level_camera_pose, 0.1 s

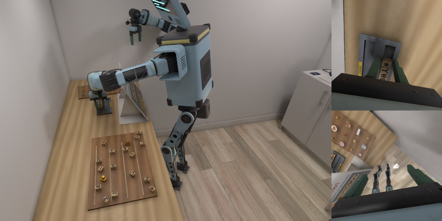R -229 493 1729, 0 100 0, 40 0 92, 110. L -445 819 1248, 0 100 0, -97 0 -25, 36. Base. Camera 849, 1 56 83, 100 -2 0
R443623682500600500540500592110 L389705562500600500403500475036 B500500500

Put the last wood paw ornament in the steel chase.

L389700562500600500403500475036
